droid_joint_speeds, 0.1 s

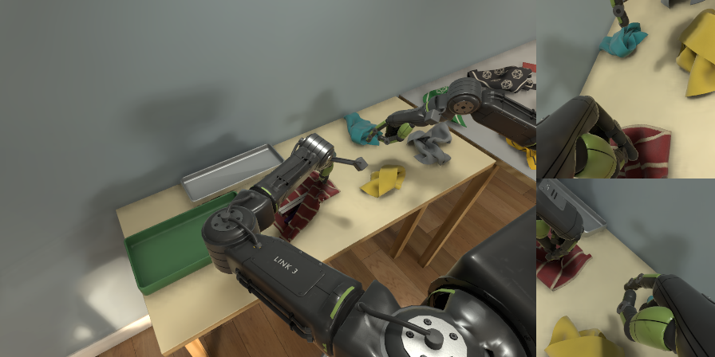R joints 37 56 -31 119 59 -76 32, 466 -228 910, -4 14 -99, 97 26 -1, 0, tips 33 78 95, 29 110 121, 5 40 64, -10 38 59, -22 37 55. L joints 74 20 -88 87 61 -51 24, 518 -46 832, 0 0 -100, -65 76 1, 0, tips 9 -51 119, 19 -40 120, 7 -45 62, -10 -44 55, -22 -42 51. Torso joints 380. Base. Camera 53 390 1515, 59 -32 -74, -50 -87 -2

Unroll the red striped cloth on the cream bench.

[0.00, 0.00, 0.00, 0.00, 0.00, 0.00, 0.00, 1.00, 0.000, 0.000, 0.000, 0.000, 0.000, 0.000, 0.000, 0.000, 0.000, 0.000, 0.000, 0.000, 0.000, 0.000, 0.000, 0.02, 0.00, 0.01, 0.02, 0.02, -0.03, 0.00, 0.94, -0.031, 0.125, 0.009, -0.009, -0.085, 0.015, 0.000, -0.003, 0.039, 0.001, 0.018, 0.049, -0.002, -0.010, 0.039, 0.000, 0.000, 0.000, 0.00]
